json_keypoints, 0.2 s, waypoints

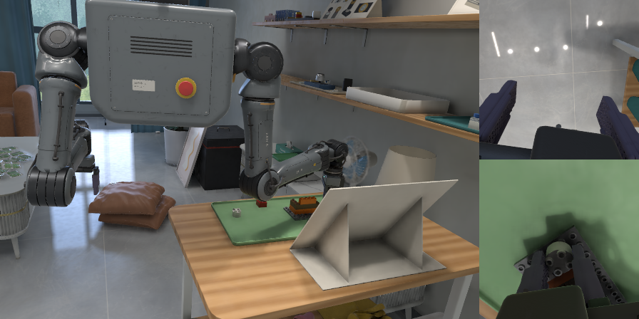R 236 -572 41, 0 0 -100, -98 20 0, 31. L 249 302 65, 0 0 -100, 0 -100 0, 94. Base. Camera -943 -84 591, 94 -12 -31, -10 -99 8
{"right": {"points": [236.2, -571.2, 160.6, 260.9, -576.7, 40.5, 211.3, -566.8, 40.6]}, "left": {"points": [249.2, 302.4, 185.2, 249.2, 245.4, 65.2, 249.2, 359.4, 65.3]}, "base": [0.0, 0.0, 0.000]}

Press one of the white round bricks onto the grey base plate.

{"right": {"points": [236.2, -571.3, 155.2, 245.9, -573.8, 35.3, 226.2, -569.9, 35.2]}, "left": {"points": [249.2, 302.4, 185.3, 249.2, 245.4, 65.3, 249.2, 359.4, 65.3]}}
